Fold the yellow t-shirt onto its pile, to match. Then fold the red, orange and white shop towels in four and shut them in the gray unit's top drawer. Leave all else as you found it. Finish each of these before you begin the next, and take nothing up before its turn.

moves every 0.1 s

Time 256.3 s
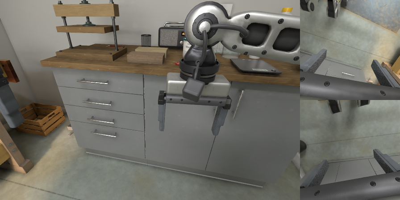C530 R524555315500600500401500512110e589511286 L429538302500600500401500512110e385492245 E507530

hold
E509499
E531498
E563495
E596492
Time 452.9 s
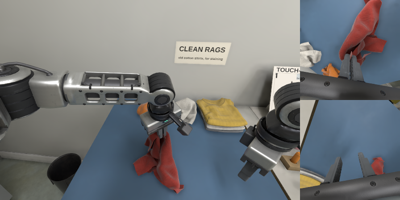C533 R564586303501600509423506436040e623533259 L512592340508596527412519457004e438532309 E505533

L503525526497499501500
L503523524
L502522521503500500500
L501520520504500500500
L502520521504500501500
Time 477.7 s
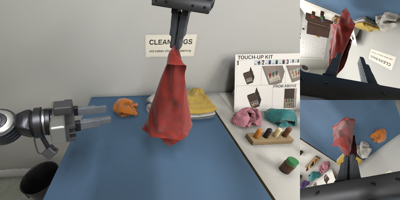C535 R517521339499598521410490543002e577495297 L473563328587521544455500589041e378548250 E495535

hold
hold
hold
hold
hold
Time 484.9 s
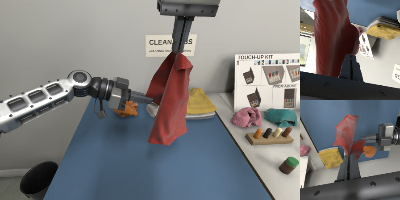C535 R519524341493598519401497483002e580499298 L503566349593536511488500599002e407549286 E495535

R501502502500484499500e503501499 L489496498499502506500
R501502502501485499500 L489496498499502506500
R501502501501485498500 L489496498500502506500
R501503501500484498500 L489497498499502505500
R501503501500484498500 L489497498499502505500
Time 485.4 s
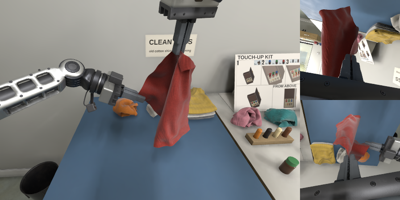C535 R519525342491598517410500456002e581500298 L497564348589546508492500600002e405543286 E495535

R501503501501485498500 L489496498500502506500
R501504501502485499500 L490493497501501509500
R501505502502484499500 L490490497501500511500
R501506502502484499500 L490488497501499513500
R501507501502485499500 L490487496501499513500
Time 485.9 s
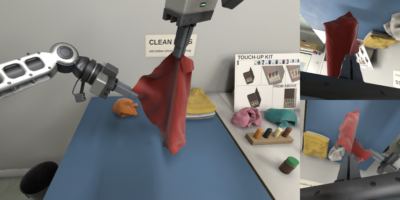C535 R520528342488598517427503432002e583503299 L491560347580560507492498600002e403534286 E495535

R501507501502485499500 L490487496502499513500e498473498
R501506501502484499500e505503499 L490487497502499513500
R500506502503484499500 L489487497501499513500
R500506501503485499500 L490487497501499512500
R501507501502485499500 L490488496501499512500
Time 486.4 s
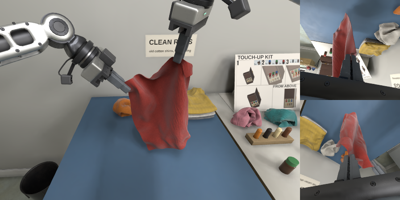C535 R520531343485597518449508414002e585506299 L486553345563577511491493599002e403521286 E495535

R501506502502484499500 L489487496502499513500
R501506502502484499500 L489487496502499513500
R500507501503485499500 L489487497502499513500
R500507501503485500500 L489487497501499513500
R501506501502485499500 L489487497501499513500
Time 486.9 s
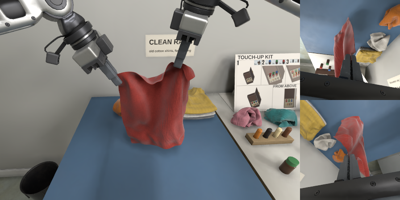C535 R520535344482597518476513404002e587510299 L480546343544589515491488599002e406511285 E495535

R501506501502484499500 L489486497502499513500
R500506501502484499500 L489486497502499513500
R501507501503485499500 L489486496501499512500
R501506501502486499500 L489487497501499512500
R500504501501491500500 L493492498
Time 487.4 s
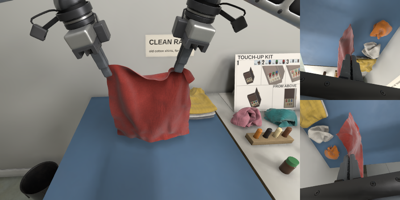C535 R521538344479596516504517401002e589513300 L474539341522596518492484598002e410502284 E495535

R500501500 L498497499501500503500
hold
hold
R500500500
hold
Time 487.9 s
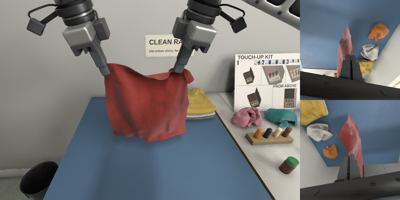C535 R521538344478596515506517402002e589513300 L473538341519596519493482598002e410501284 E495535

hold
hold
hold
hold
hold
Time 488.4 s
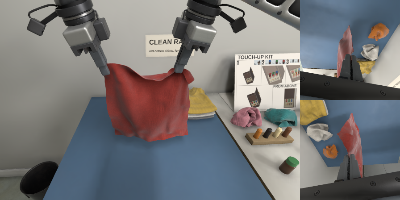C535 R521538344478596515506517402002e589513300 L473538341519596519493483598002e410501284 E495535

hold
hold
hold
hold
hold
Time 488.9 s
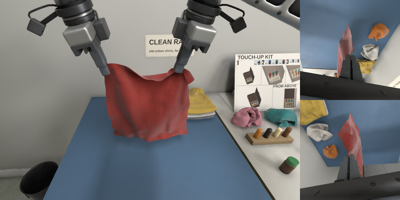C535 R521538344478596515506517402002e589513300 L473538341519596519493483598002e410501284 E495535

hold
hold
hold
hold
hold
Le499505502
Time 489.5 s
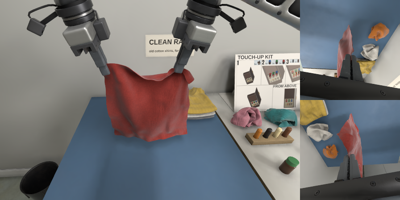C535 R521538344478596515506517402002e589513300 L473538341519596519493482598002e410501284 E495535

Le500512506
Le500517508
Le501518508
R501500501500497499500 L502501497499498500500
R503501503499492499500 L505502490499493500500
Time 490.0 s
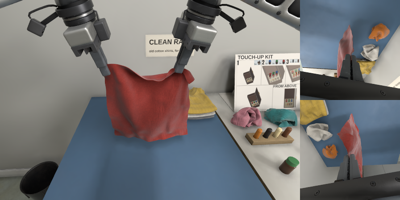C535 R521538345478597514510517402002e589513300 L474538340519597518490484598002e410508287 E495535

R505502505499488499500e498499501 L508501484498488500500
R506503506498486499500 L508502481497486500500
R506502506498486498500 L509502481497486500500
R506503506498486498500 L509503481497486500500
R506502506499486498500 L509503481497486500500
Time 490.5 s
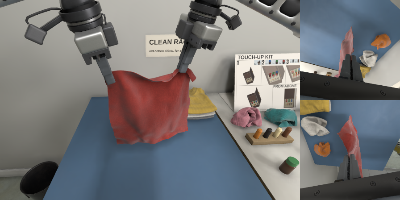C535 R524540348478598505534513407002e587514301 L478540330514597518466488593002e410506286 E495535

R506502506499486498500 L509502481497486500500
R506502506498486498500 L509502481498485500500
R506502506498486498500 L509502481498485500500
R506503505499486498500 L512503481498486500500
R508504502500486498500 L520503481498486499500e512490502
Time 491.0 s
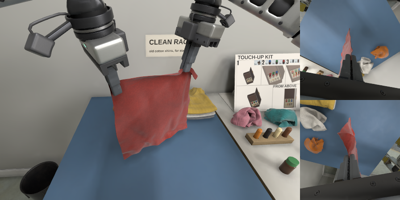C535 R528541351482598497557509419002e583515303 L484541320510598518443491581002e412503286 E495535

R509504499501486497500 L528504481499485498500
R510504498502485497500 L531505481500485498500
R509505498503485497500 L531505481501485498500
R509505499502485497500e505497497 L530504481501485498500e525494507
R509505499502485497500e506494496 L530504481500484498500
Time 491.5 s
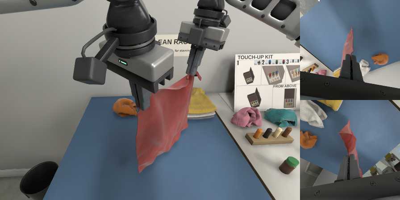C535 R533544350488599496578507438002e585515302 L500543310507598521422493563002e423499289 E495535

R509504499502485497500e505492496 L530505481500484498500
R509504498502485497500 L530505481501485498500
R509504498502486497500 L530504480501485498500
R509506498502485496500 L531505482500485497500
R507507498503485495500 L534507487500484496500
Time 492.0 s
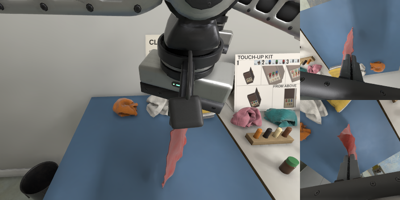C535 R537546349495600498592504462002e587514301 L516546300505597523408496538002e440494290 E495535

R506508497503485495500 L535508491501484495500
R506509497503484495500 L536508492501484495500
R507509497503484495500 L536509492501484495500
R506509497503484495500 L536509492501484495500
R506509497503484495500 L536509492501484494500e534498492
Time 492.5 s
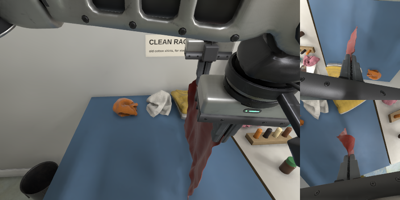C535 R540551347504600504599496490002e590515300 L536551295506596526401504510002e459493289 E495535

R506508497503484495500 L536508492501484494500
R505507497503487496500 L530507493501487495500
R502504498502493497500 L516504496
R500501500500498499500 L504501499500498499500
hold
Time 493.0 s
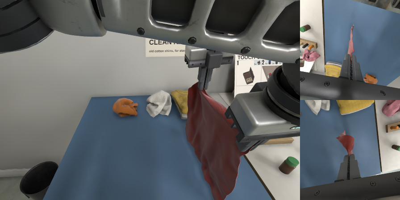C535 R542553346508599507599491505002e592517299 L546553293507596528401509494002e470494285 E495535

hold
hold
E500506
R500500500 E500526
E500553
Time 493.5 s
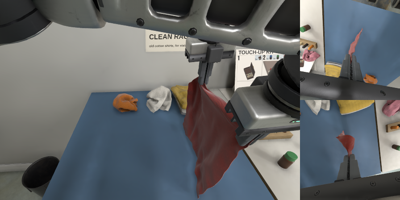C538 R542552347508599507599491505002e592515299 L545552294507596528401509495002e470492286 E495538

E500574
E500573
E500551
hold
hold
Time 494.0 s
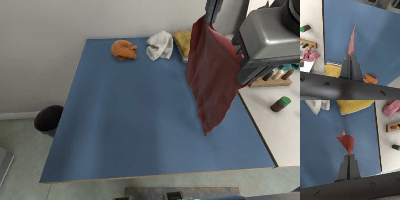C554 R542546351508599507599491505002e592510304 L545546298507596528401509494002e470487290 E495555

hold
hold
hold
hold
hold
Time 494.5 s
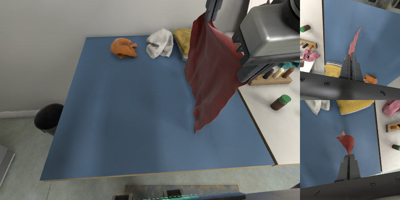C555 R542546352508599507599491505002e592510304 L545546298507596528401509494002e470487290 E495555

hold
hold
hold
hold
hold
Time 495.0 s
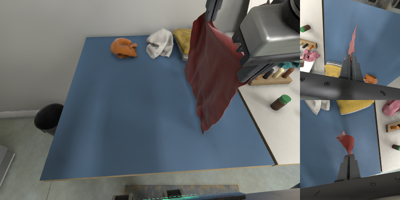C555 R542546352508599507599491505002e592510304 L545546298507596528401509494002e470487290 E495555

hold
hold
hold
hold
hold
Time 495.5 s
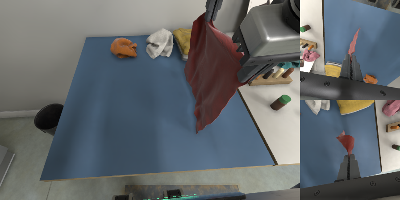C555 R542546352508599507599491505002e592510304 L545546298507596528401509494002e470487290 E495555

R493509499501500498500 L493508499500500499500
R486517499501500497500 L486517499500500497500
R481521499500500496500e487503507 L482521499500500496500
R481520499500500497500 L481520499500501496500
R480517499500500498500 L480517498
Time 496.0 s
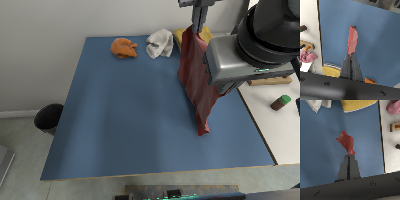C555 R534555351513599508599486505002e587511307 L538555298512595528401514495002e462488294 E495555

R478514499500501499500 L478513498500500498500
R477511498500501498500 L477511498
R476511498501500498500 L476512498500500499500e478499502
R476512498 L476512498500500499500
R477513499500500499500 L477512498500500499500
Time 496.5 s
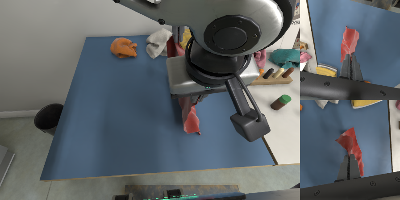C555 R522561350516598508599484504002e577514311 L525561297515595528401517496002e451489296 E495555

R477515499 L477515498500500499500
R476518499501500500500 L477518498501500500500
R477519498502500500500e480506505 L477519498501500500500
R477519498e480506504 L477520498501500500500
R477520498e481508503 L476520498
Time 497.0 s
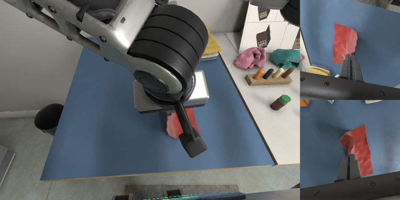C555 R509571349517598509598483504002e566518314 L513572296516594530402517496002e441492298 E495555

R477521499501500500500e481509502 L476520498501500500500
R477520499502500500500 L477519498
R477519498 L477519498
R477519498 L477520498501500500500
R477520499501500501500 L477520498e487508500
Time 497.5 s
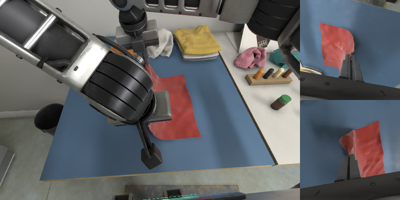C555 R497582348517598511598483503002e555523315 L500582295516594531402518497002e432497298 E495555

R478521499502499502500 L478520499501500499500
R479521499502499503500 L479521499502500498500
R479522499502499503500 L479522498502500498500
R479522498502499503500 L480522498502501498500
R480522499502499503500 L480522498502501497500
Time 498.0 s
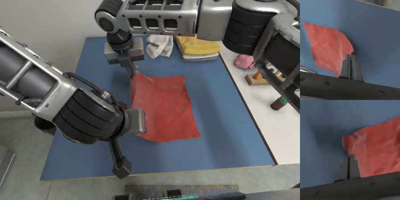C555 R485594347512598514599487504002e546529314 L489594294519592534402521498002e422505299 E495555

R480522499502500503500 L480522498502500497500
R480521499502499503500 L479521498502500497500
R480521498502499503500 L480521498502501497500e468528489
R483519499503499504500 L482519498502501497500e468529486
R485517499503499504500 L485517499501501497500e471526484
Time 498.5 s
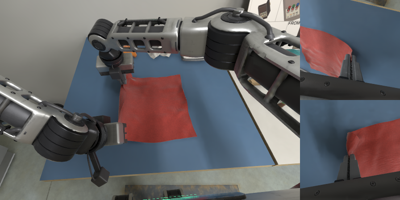C555 R476604347506598518600493505002e539536311 L479604293525589537404527500002e407518294 E495555

R486516499504499504500e496504497 L487515499501502497500e470524480
R486515499504499504500e493507497 L486515499501502496500e469524476
R486515499504499504500 L486516499501501496500e471523474
R487514500503499504500 L487514499501501497500e476519475
R492509500502499503500 L492509499501501498500e485512483
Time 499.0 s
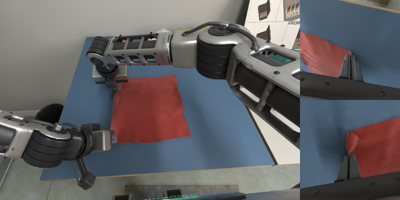C555 R468612346499597524600499507002e535541309 L472612293531587538405532503002e393530282 E495555

R498503500
L500500500
hold
hold
R501491501 L502491501498500501500e499496500
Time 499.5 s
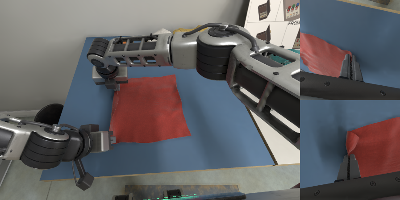C555 R468612346498597524600500507002e535541309 L472612293531587538405533503002e391531280 E495555

R503482501498499501500 L504482501497499503500e503492504
R506478501497499502500 L506478501497499504500e508488509
R509479502497499502500 L509479501496499504500
R513480502498500502500 L513480502496499504500
R515481502498500502500 L516481502496499504500
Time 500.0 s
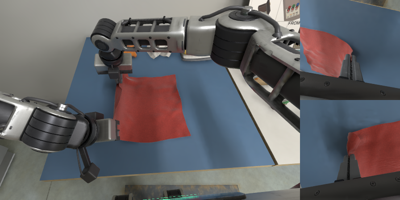C555 R473601347495598520600504508002e542536312 L477601294524591532403526500002e396525286 E495555

R518483502497499502500 L518482502497499504500
R520484502497499502500 L520484502497499504500
R523486503497499502500 L523486502496499504500
R525488503497500502500 L526488503496499504500e535486519
R527491503498500501500 L527490503496499504500
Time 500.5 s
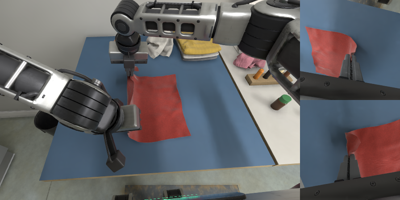C555 R485593348491598515599508508002e555532314 L489593295517595526402518497002e412517296 E495555

R528492502498500501500e527494500 L528492502496499504500
R529494503497500502500e529495498 L529494502497499504500
R530498503497499502500e529497497 L530497503497499504500
R530502503497499502500e527502496 L530500503496500504500
R530502503498500502500 L530502503496500503500
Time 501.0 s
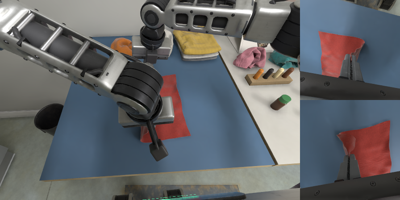C555 R501592350488599511599511509002e571531313 L504592296509598520401510494002e431515303 E495555

R530504503498500502500 L529505503496499503500
R529507503497500502500 L529507503497499504500
R527510502 L528509503497500504500
R525512502497500501500 L526511502496500504500
R523513503497500502500 L523514502496499504500
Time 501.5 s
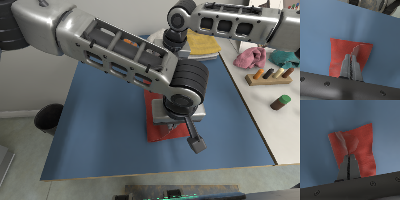C555 R515597351485599506599515508002e583534309 L519596298502599513400503493002e449520305 E495555

R522515503497500502500 L521515502497499504500
R520517502498500502500 L519517502497500504500
R517519502498500502500 L517519502497500504500
R513520502498500502500 L513520502496500504500
R511521502498500501500 L510521502496500504500e519512495
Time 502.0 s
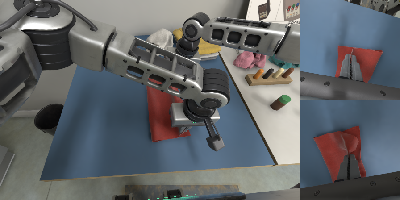C555 R524606352481598502598519508002e589539306 L528606299494600506400494493002e462528303 E495555

R507521501498500501500 L507521501497500503500
R504521501498500502500e498507499 L505520501497500503500
R501513501 L502513500
L500505500499500501500
R500500500500500500500
hold
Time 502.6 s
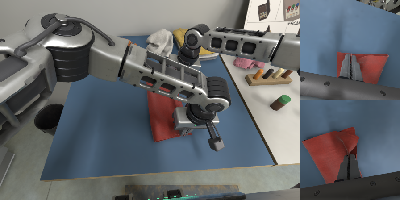C555 R526613353479598499598521507002e589542305 L529613299490599503401490493002e468533301 E495555

hold
hold
R501501500 L501501500500500498500
R502502500500500500510 L502502500500500496510
R504502500500500498508 L504502500500500496508
R505501501500500496510 L505500501501500496508
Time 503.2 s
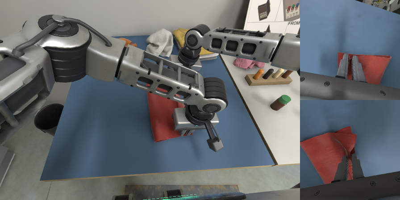C555 R527614353481598499598519507011e589542305 L531614299495600503400495493010e466533302 E495555

R505499501500500495500 L505499501501500495500
R505499500500500495510 L505499501500500495510
R505500500500500495500 L505500500500500495500
R505500500500500496500 L506500500500500495500
R508500501500500496500 L508500500500500493500
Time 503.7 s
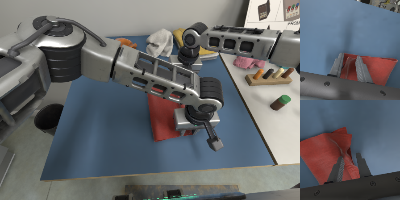C555 R530614353490599499599511507030e587541306 L534613299504600504400504493030e464534302 E495555

R511500501501500495500 L511500501501500492500
R513501501501500495500 L513501501501500491500
R513501501500500495500 L513501501501500490500
R513501501500500495500 L513501501501500490500
R512499501500500496500 L512499501500500491500
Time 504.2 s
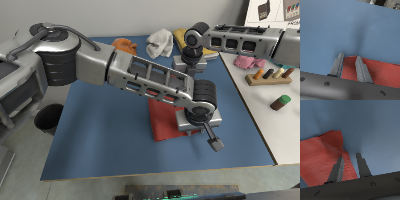C555 R537614353499600500600501507030e588540306 L540614300521598505403521493030e461537302 E495555

R508489500500500497500 L508489500500500495500
R503479500 L502479500e497486503
R499474500 L500474500
R500475499500501500500 L497476500500501500500
R502483496500506501500e507490498 L489484500501507500500
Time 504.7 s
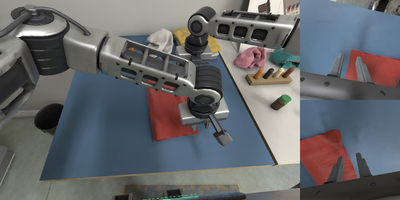C555 R538603353500600500600500506030e590535306 L541603300524597505403525495030e459532304 E495555

R504493492499512502500e510495495 L478493499503513501503
R505498490498515503500e511499494 L473498499503516501500
R505498490498515503503e512500493 L472499499503517501500
R504498490499515503500e512500493 L472499498503517502500
R505497491499515502500e511500493 L473498498503516502500
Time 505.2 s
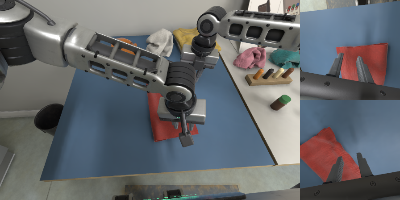C555 R541601348495600499598505479033e596534302 L527602299523597504406522525033e446527305 E495555

R505497491499515502500e511499493 L473498499503516501500
R505498490498515502500 L472499499503516501500
R505498490498515503500 L472499499503516502500
R505497490499515503503 L473498498503516502503
R505498490499515502500 L473498498502517501500
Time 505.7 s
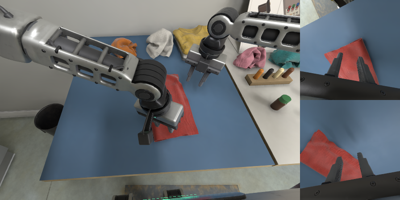C555 R543600343490600499588508453036e602534298 L512600298522597503417518553036e433524304 E495555

R505498491498515502500 L472498499502517501500
R505498491498515503500 L472499499503516502500e477490494
R504498489499515503500 L474499498504516502500e481489494
R501500483499516502500 L484500499504516501500
R496502477498517502500 L494502501504515500500
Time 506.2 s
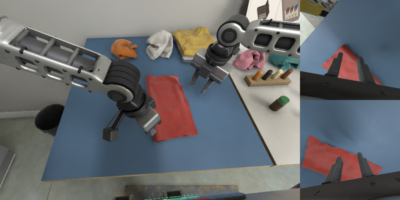C555 R545601336486599500570510429036e608534293 L500602298521598502436512576036e422521301 E495555

R494503473497517503500 L499503501505515501500
R494502473498517503500 L500502501505515501500
R494503473498517503500 L501501501505515500500
R494504473497517503500 L500502502505515500500
R494503473497517503500 L500502501505516500500
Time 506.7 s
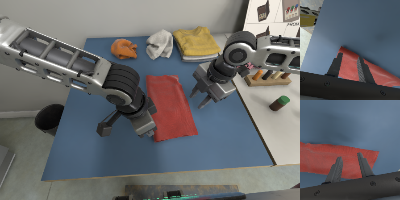C555 R541602321480598501544510411036e614536287 L500603299522597505460504592036e422521301 E495555

R494502473498517503500 L500502501505515500500
R494503473498517502500 L500502501505515500500
R495503473497517502500 L500502501505515500500
R494503474497518503500 L500501501505515500500
R495503476498517503500 L500501501505514500500
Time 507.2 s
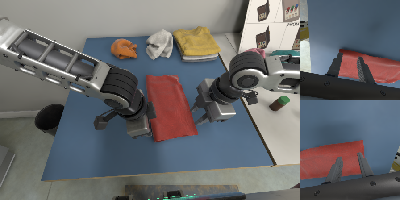C555 R538604307476597504513507401036e618537281 L500604299524597508487495599036e422520301 E495555

R497502484499510502500 L500501500503509500500
hold
hold
hold
R496508496 L510508497
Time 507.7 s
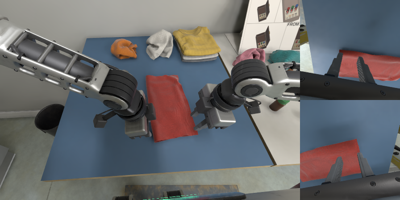C555 R538604304475597505507507400036e619538279 L500604299524597508493493599036e422520301 E495555

R493516492500500500497 L520516494
R491520489 L524520491
R492519490 L522519492
R495516493 L513516495
R499513498 L505512498
